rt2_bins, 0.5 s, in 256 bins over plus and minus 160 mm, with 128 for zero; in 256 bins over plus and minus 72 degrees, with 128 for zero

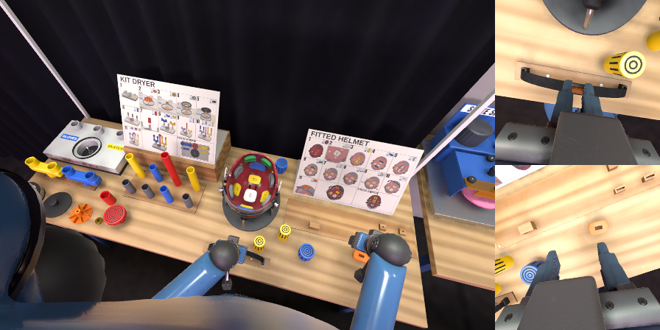R 406 -282 184, 34 -7 -94, -20 -98 0, 56. L 313 118 107, 34 0 -94, 0 -100 0, 17. Base. Head 14 56. Camera 99 18 971, 54 14 -83, 25 -97 0

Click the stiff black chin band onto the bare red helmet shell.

0 128 128 128 128 128 128 102 135 126 183 127 125 133 255 128 128 128 128 128
